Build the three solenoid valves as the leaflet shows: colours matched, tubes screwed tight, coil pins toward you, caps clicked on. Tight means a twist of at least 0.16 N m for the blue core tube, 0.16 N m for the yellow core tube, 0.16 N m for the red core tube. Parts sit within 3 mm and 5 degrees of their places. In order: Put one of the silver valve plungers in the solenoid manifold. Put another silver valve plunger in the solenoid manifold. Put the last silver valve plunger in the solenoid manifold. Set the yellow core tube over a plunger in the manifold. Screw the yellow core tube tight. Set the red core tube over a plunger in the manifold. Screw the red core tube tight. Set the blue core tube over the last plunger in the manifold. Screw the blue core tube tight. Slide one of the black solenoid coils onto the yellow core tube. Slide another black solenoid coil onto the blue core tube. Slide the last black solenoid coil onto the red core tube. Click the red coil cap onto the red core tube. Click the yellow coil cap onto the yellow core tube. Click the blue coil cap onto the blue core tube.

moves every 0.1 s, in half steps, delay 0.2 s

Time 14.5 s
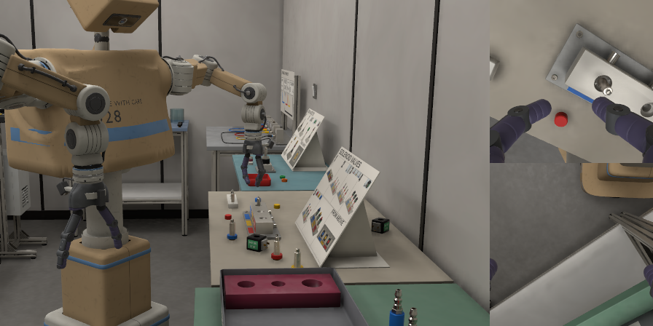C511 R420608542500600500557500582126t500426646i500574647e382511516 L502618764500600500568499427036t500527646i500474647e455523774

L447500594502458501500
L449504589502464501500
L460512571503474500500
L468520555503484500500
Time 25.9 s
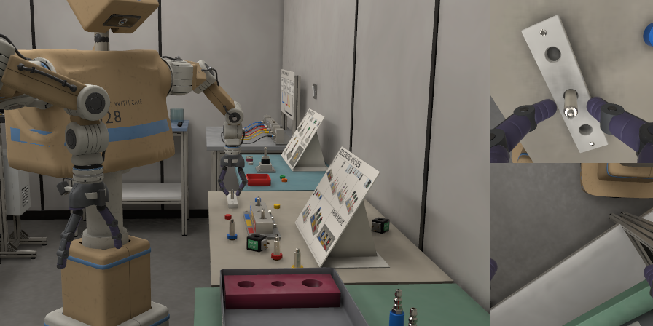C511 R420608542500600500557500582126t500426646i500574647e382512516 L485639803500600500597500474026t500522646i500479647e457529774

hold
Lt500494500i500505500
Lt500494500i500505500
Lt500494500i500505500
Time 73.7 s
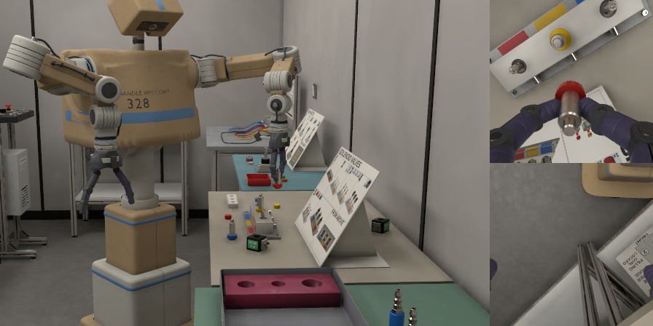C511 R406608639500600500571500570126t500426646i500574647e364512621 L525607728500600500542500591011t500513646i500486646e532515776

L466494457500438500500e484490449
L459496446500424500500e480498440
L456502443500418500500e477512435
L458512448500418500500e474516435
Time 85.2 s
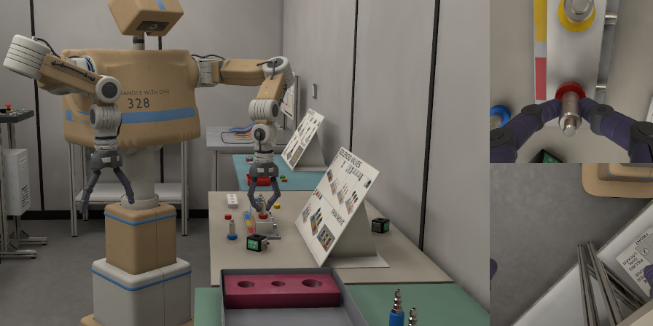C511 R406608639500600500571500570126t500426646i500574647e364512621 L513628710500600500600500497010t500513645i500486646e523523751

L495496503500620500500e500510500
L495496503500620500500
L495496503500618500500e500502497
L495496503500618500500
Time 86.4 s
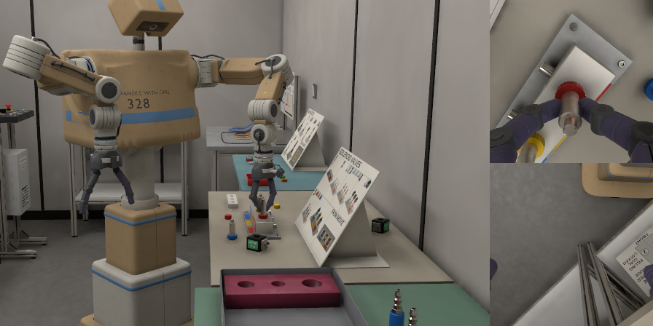C511 R406608639500600500571500570126t500426646i500574647e364512621 L513628710500600500414500449010t500513645i500486646e522523751

L499496504500572500500
L499496504500528500500
hold
hold
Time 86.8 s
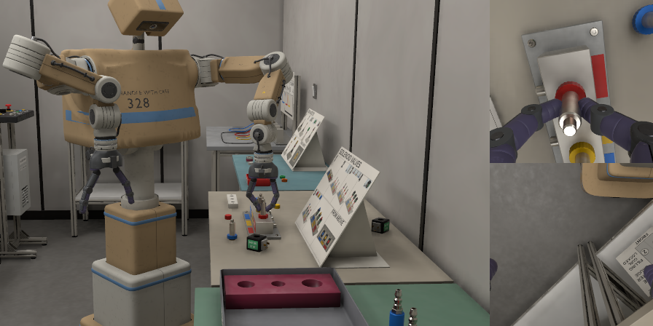C511 R406608639500600500571500570126t500426646i500574647e364512621 L512628710500600500401500510010t500513645i500486646e522521750

L499496504500496500500t500483492i500526488
L499498504500484500500t500499500i500501500
L499498504500450500500t500502500i500498500
L499496504499414502500t500504500i500497500
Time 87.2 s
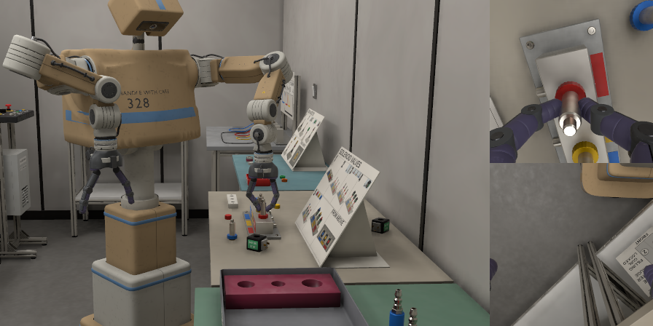C511 R406608639500600500571500570126t500426646i500574647e364512621 L512628710501600500400501509011t500513645i500485647e522521750

L500496503499392502500t500507499i500495499
L500496503500384500500t500507500
L499498502500380500500
L499498502500382500500t500501501i500499500
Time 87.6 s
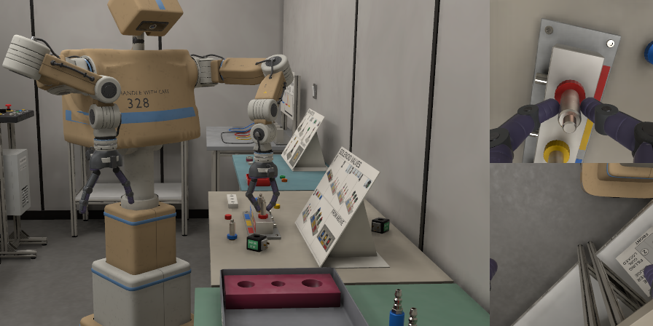C511 R406608639500600500571500570126t500426646i500574647e364512621 L512628710500600500414500449021t500519645i500481647e523525752

L500498503500382500500
L499498504500380500500
L497498503500382500500
L499498502500380500500
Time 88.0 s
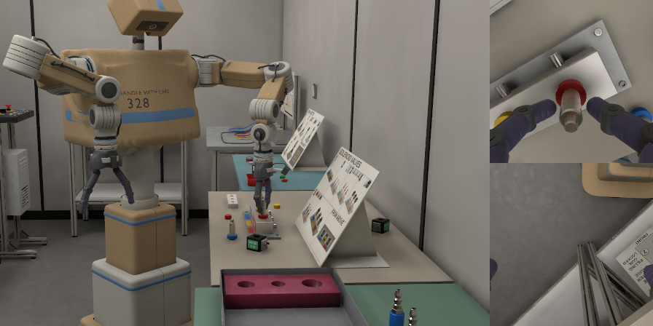C511 R406608639500600500571500570126t500426646i500574647e364512621 L512628710500600500482500402026t500521646i500479646e525531755

L500498503500378500500e500518506
L499498504500382500500
L499498502500382500500e499510502
L499498502500384500500e497504495
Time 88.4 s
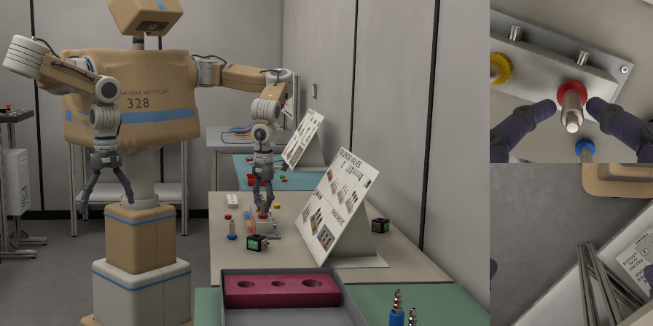C511 R406608639500600500571500570126t500426646i500574647e364512621 L512628710500600500564500423025t500521646i500479646e525535756

L499496502500382500500e497502495
L499496502500380500500e498498499
L499498504500384500500e498498496
L499498504500382500500e498500499
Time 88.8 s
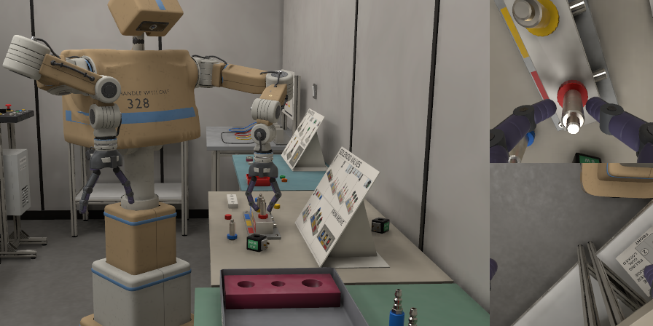C511 R406608639500600500571500570126t500426646i500574647e364512621 L512628710500600500600500497025t500521646i500479646e525535756

L499498502499382502500e498502496
L499498502499380502500e498502496
L500496503500380500500e498502499
L500496503500378500500e498500499
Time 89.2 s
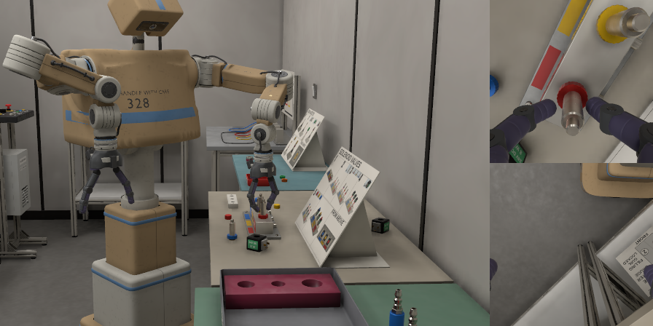C511 R406609639500600500571500570126t500426646i500574647e364512621 L512628710500600500568500573025t500521646i500479646e525535756

L500498503500380500500e498502499
L499498504500382500500e498500496
L497498503500382500500
L499496502500388500500
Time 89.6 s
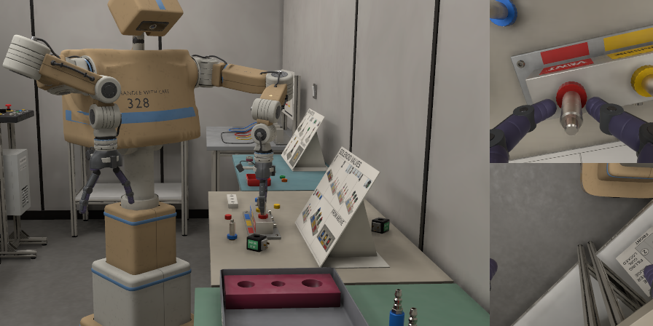C511 R406608639500600500571500570126t500426646i500574647e364512621 L512628710500600500489500599025t500521646i500479646e525536756

L500498503500428500500
L499498504498470499500
L499498504
hold
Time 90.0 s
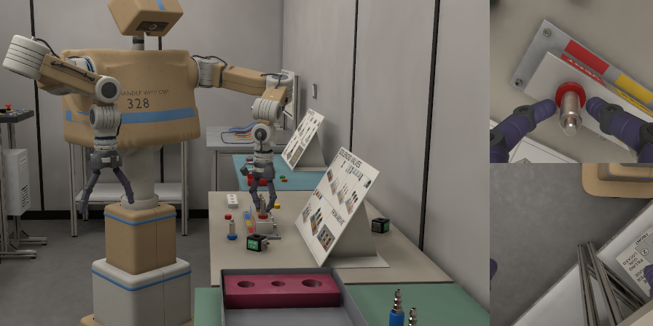C511 R406608639500600500571500570126t500426646i500574647e364512621 L512628710500600500432500574025t500521646i500479646e525538757

Lt500495500i500505500
hold
Lt500495500i500505500
Lt500495500i500505500
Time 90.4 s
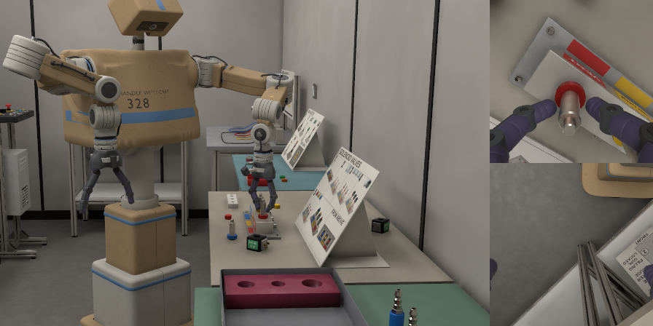C511 R406608639500600500571500570126t500426646i500574647e364512621 L512628710500600500432500573021t500519646i500481647e525538757

Lt500495500i500501500
Lt500499499i500502499
Lt500487494i500520491
Lt500476486i500536479
L499498502502508501500t500469481i500545469
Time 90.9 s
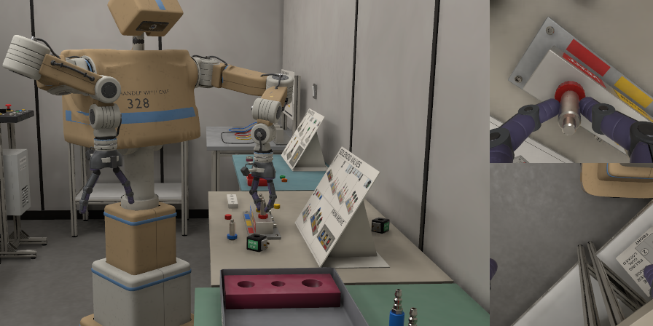C511 R406608639500600500571500570126t500426646i500574647e364512621 L512628710500600500432501573013t500514646i500484646e525538757

L499496502500548500500
L499496502500590500500e498476490
L499496502500612500500i500543471
L499496502500618500500
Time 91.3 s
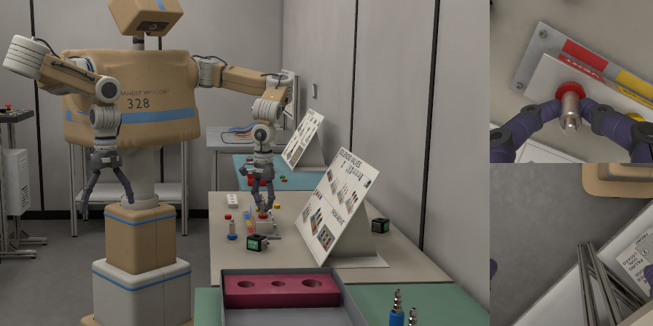C511 R406608639500600500571500570126t500426646i500574647e364512621 L512628710500600500459500591010t500513645i500486646e525536756

L499496502499622502500
L499496502500618500500
L497496500500618500500e493476486
L496496502500618500500
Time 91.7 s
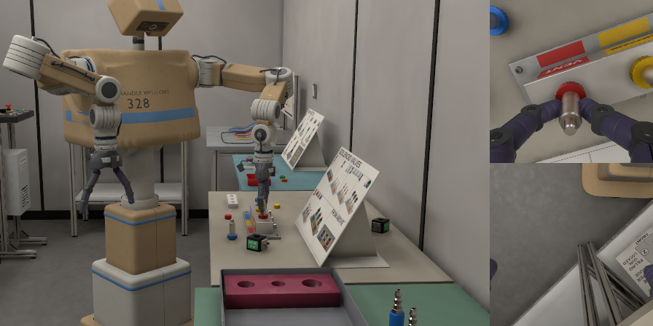C511 R406608639500600500571500570126t500426646i500574647e364512621 L513629710500600500542500591010t500513645i500486646e525532755

L496496502500620500500
L496496502500620500500
L496496502500620500500e492472482
L496496502500620500500
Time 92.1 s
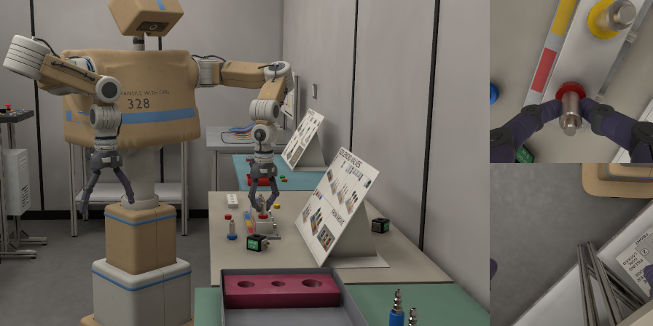C511 R406608639500600500571500570126t500426646i500574647e364512621 L513629710500600500596500529010t500513645i500486645e524527753

L496496502500620500500
L496496502500618500500e495496493
L495496503500618500500e501504498
L495496503500620500500
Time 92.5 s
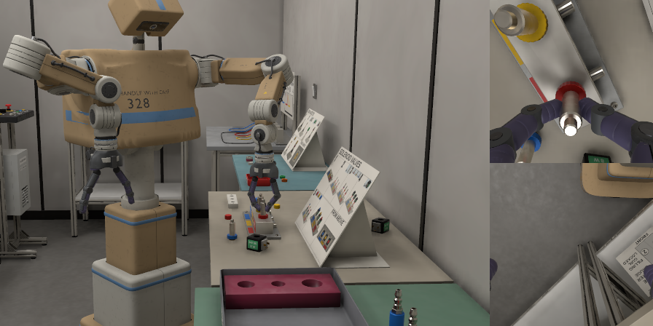C511 R406608639500600500571500570126t500426646i500574647e364512621 L513629710500600500584500447010t500513645i500486645e522523751

L495496503500618500500e500500497
L495496503500620500500e500508500
L495496503500620500500
L496496505500622500500e501502498
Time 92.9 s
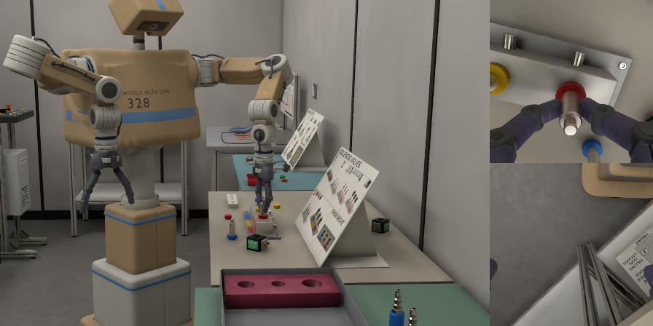C511 R406609639500600500571500570126t500426646i500574647e364512621 L513629710500600500516500401010t500513645i500486645e523524751

L496496505500620500500
L496496505500618500500e497504497
L496496505500618500500e500506500
L496496505500618500500
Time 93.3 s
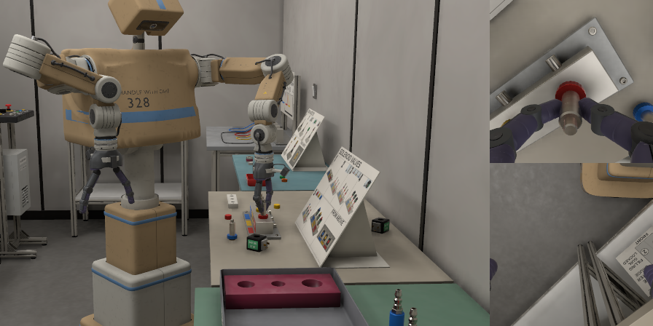C511 R406609639500600500571500570126t500426646i500574647e364512621 L513629710500600500434500424010t500513645i500486646e522523751

L496496505500618500500
L499496504500614500500
L499496504502572501500
hold
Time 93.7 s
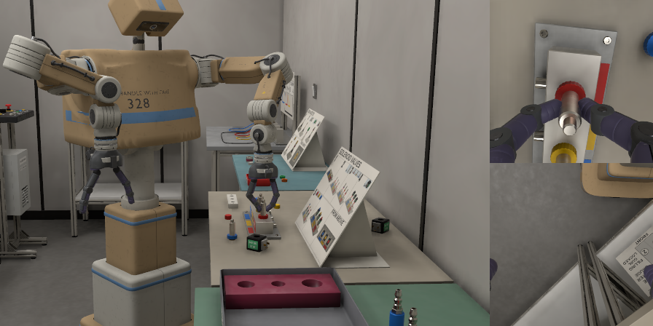C511 R406608639500600500571500570126t500426646i500574647e364512621 L512629710500600500400500498010t500513645i500486646e521521749

L499496504500504500500
hold
hold
L499498504500496500500t500477487i500534480
L499498504500486500500t500492496i500513495
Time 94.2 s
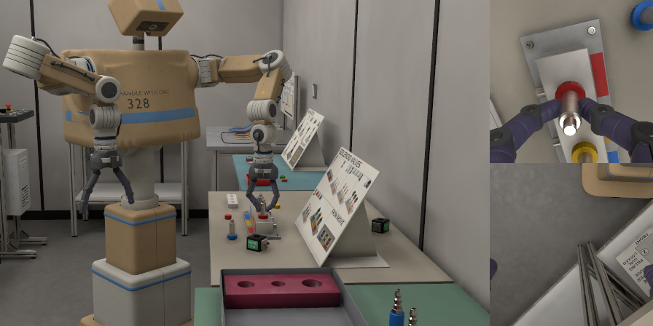C511 R406608639500600500571500570126t500426646i500574647e364512621 L512629710500600500401500510010t500513645i500486646e521520749

L499498504500454500500t500501500i500499500
L499498504500422500500t500503500i500497500
L499500504500402500500t500505500i500496500
L499500502499394502500t500506500i500496500
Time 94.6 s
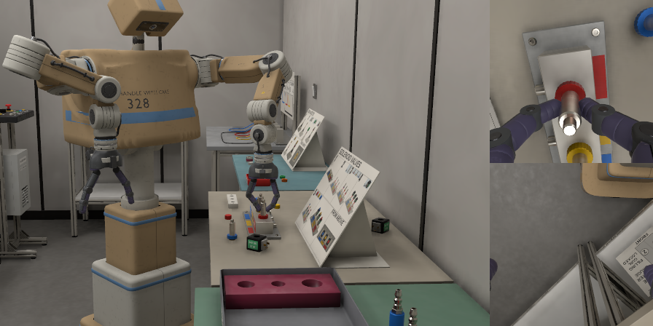C511 R406608639500600500571500570126t500426646i500574647e364512621 L512629710500600500401500488014t500514645i500484646e522522750

L499500502500390500500i500496500
L500502503500390500500t500503501i500498501
L500502503500392500500
L500500503500392500500
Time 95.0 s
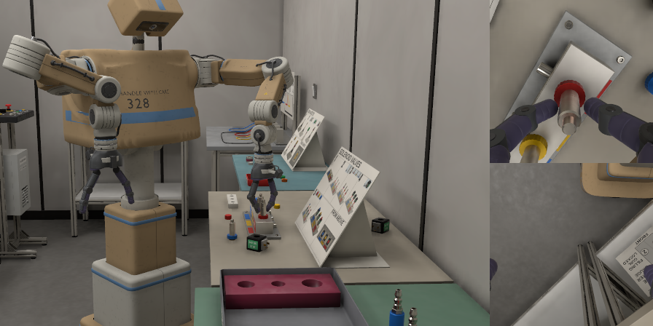C511 R406608639500600500571500570126t500426646i500574647e364512621 L512629710500600500436500423024t500520645i500479646e524527752

L500500503500392500500
L497500503500392500500
L497500503500390500500
L500500503500390500500
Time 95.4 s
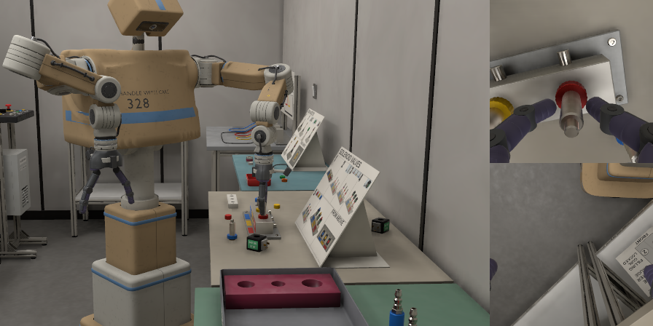C511 R406608639500600500571500570126t500426646i500574647e364512621 L512630710500600500508500400026t500521646i500479647e525532755

L500502503500394500500
L499502502500392500500
L499500502500392500500
L499500504500402500500e497502492
